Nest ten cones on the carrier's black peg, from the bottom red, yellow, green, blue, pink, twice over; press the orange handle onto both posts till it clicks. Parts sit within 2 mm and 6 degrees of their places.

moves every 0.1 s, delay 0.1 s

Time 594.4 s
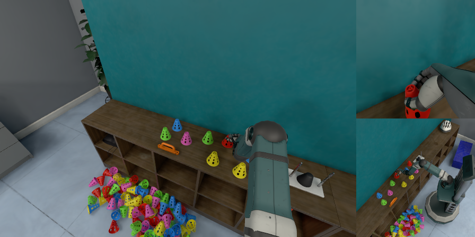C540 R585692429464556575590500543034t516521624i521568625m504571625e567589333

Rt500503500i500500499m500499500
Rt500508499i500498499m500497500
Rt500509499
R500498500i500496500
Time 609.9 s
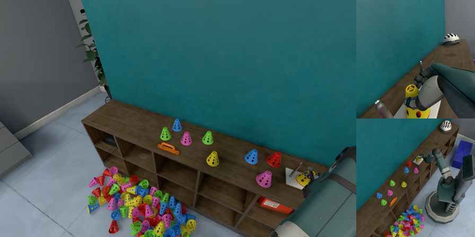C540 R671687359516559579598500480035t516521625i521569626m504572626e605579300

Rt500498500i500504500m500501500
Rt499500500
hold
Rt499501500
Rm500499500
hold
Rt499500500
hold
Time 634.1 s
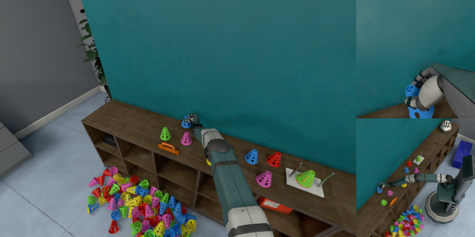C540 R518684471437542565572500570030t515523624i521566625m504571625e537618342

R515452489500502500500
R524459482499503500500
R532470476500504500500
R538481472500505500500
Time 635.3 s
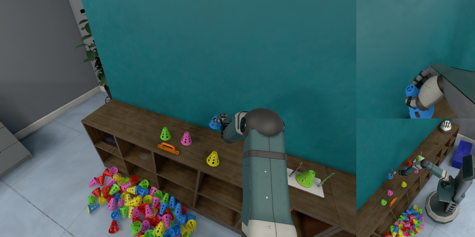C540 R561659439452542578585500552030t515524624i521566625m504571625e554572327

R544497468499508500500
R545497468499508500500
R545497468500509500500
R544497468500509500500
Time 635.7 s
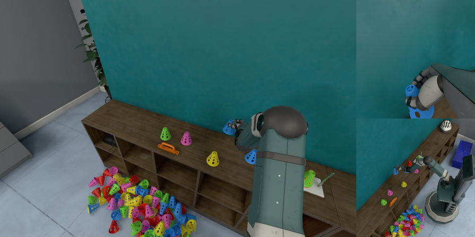C540 R580657426462542582591500542030t515524624i521566625m504571625e561566321

R544497468500509500500
R545497468500509500500
R545496469500509500500
R545497468500510500500
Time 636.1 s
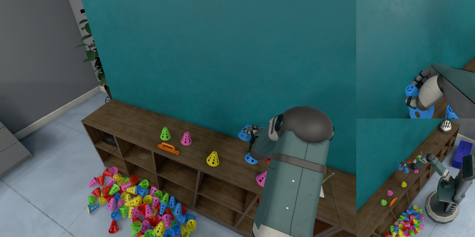C540 R601656410475542587596500527030t515524624i521566625m504571625e568562314

R544497468500510500500
R544497468500510500500
R545496468500510499500t500507499i500496499m500496499
R545496468500510499500
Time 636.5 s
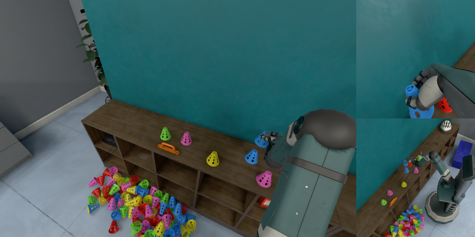C540 R618654398486542590599501515030t515524624i521566625m504571625e574559308

R545497467500510500500
R544496467500510500500
R545496467500510500500
R545497468500510500500
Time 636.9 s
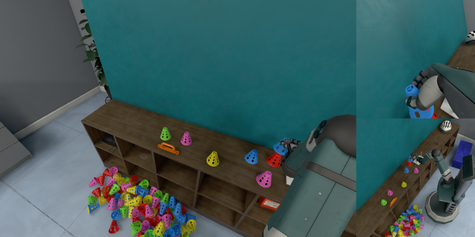C540 R637653384500542591600500500029t515524624i521566625m504570625e581557302

R545498468500510500500
R544499467499510500500
R543500467499510500500
R542500469500509500500
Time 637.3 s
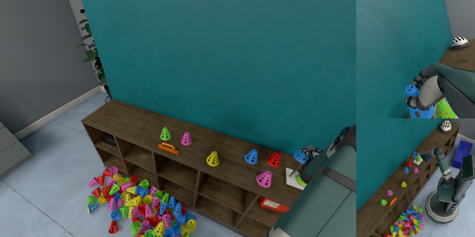C540 R659652369515542590599500484029t515524624i521566625m504570625e587557296

R535500475500507500500
R525501481500505500500
R513501489500503500500
R505500495
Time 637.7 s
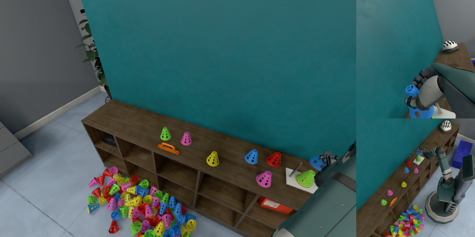C540 R671652360522542588597500475029t515524624i521566625m504570625e592559292

hold
hold
hold
hold
R499513500
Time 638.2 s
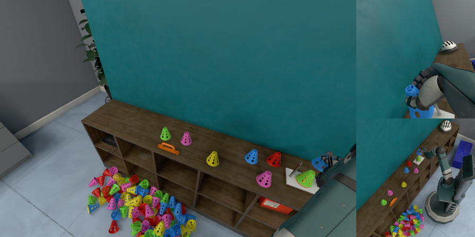C540 R672652359523542588597500474029t515524624i521566625m504570625e592559291

R498527499
R497540499499500500500
R497546499
R498545499
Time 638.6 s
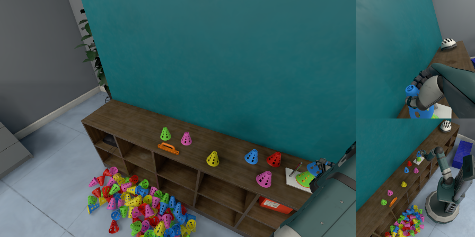C540 R671662359523543587597500474029t515524624i521566625m504570625e597565295

R499540500
R500530500
R500522499
R500515499
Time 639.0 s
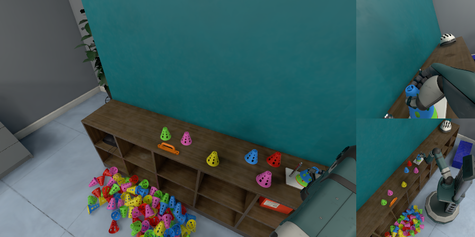C540 R671680359523543587597500474029t515524624i521566625m504570625e604578300

R500510499499500500500
R500506500
R500505500
hold
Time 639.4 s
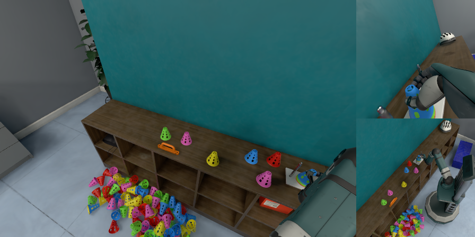C540 R671684359523543587597500475030t516524625i521566625m504570625e606582301

hold
hold
Rt500506499i499497499m500497499
Rt500502500i500499500m500499500
Rt500499500i500501500m500501500
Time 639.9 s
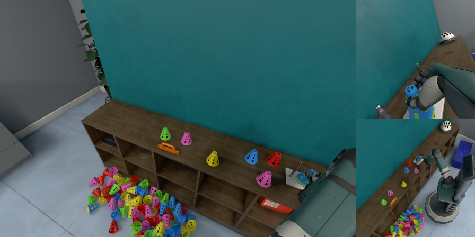C540 R671685359523543587597500475030t516523625i521566625m504570625e606582302

Rt500497500i500503500m500503500
Rt500496500i500505500m500505500
hold
Ri500505500m500501500
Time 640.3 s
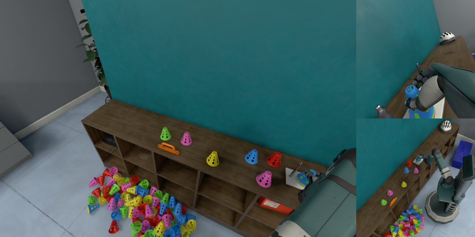C540 R671685359523543587597500475038t515519625i521570625m504574625e606582301

Rt500500499
hold
Rt500501500
hold
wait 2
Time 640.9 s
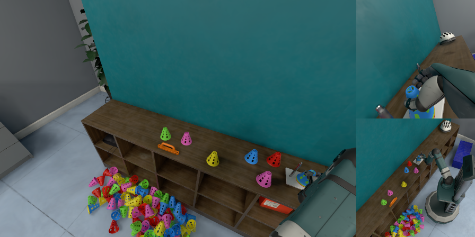C540 R671685359523543587597500475040t516519625i521574625m504575625e606582301

hold
R499487498
R498473495
R493461493
R485458493499499500500t500497500i500503500m500503500
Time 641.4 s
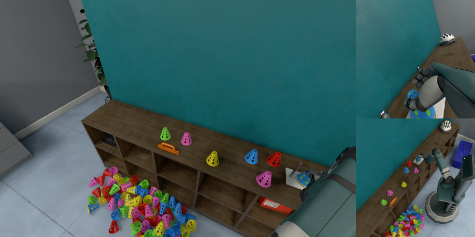C540 R671681358523543587597500474040t516519625i521574625m504575625e604577300

R470470495496497501500
R456487498494494502500
R449500501494492501500
R448507503494491501500
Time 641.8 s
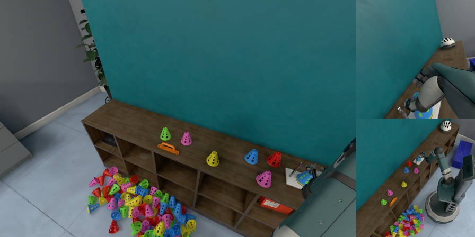C540 R659667355519548586598500479045t515517625i521577625m504577625e594563295

R448511503494491501500
R448513503495491501500
R450517502496491501500
R454518501497492500500
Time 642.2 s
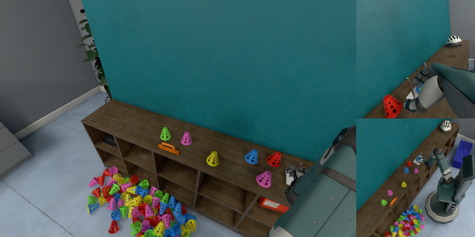C540 R639670355509555583599500489046t515517625i521577625m504577625e588560298

R463517501498493500500
R473513501499495500500
R485507501
hold
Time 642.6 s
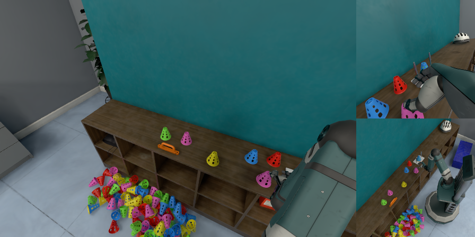C540 R621678355500558581600500501046t515517625i521577625m504577625e586563304

R499501501
hold
hold
hold
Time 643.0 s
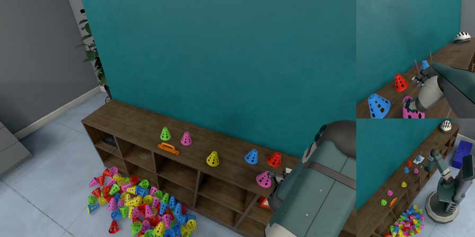C540 R619679355499558582600500502046t515517625i521577625m504577625e586563305

R499508508500499500500
R499517514500498500500
R499522514500498500500
R499521510t500506500i500495500m500495500
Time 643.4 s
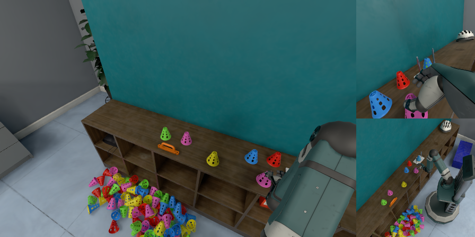C540 R619684359497558581600500504046t515517625i521577625m504577625e587567307

R499519506500499500500
R500516504t500506500i500495500m500495500
R500509501t500505500i500495500m500495500
R500503500t500505500i500495500m500495500
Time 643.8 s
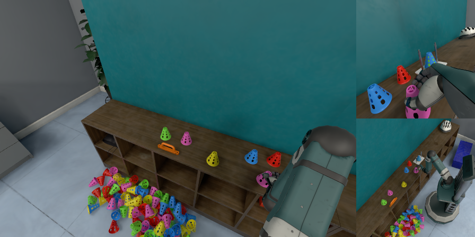C540 R619691361496558582600500505036t516522625i521572625m504573625e590575313

Rt499500500i500495500m500499500
Ri500495500m500500499
Rt499505499i500499500m500497499
Rt500510498i500498499m500496499
Rt500511498i500498499
Ri500497499
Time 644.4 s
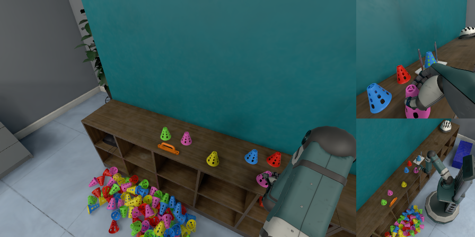C540 R619692362496558582600500505031t516523625i521568625m504571625e591576313

R500498500m500496499
R500487500i499496499
R500473500
R502460500
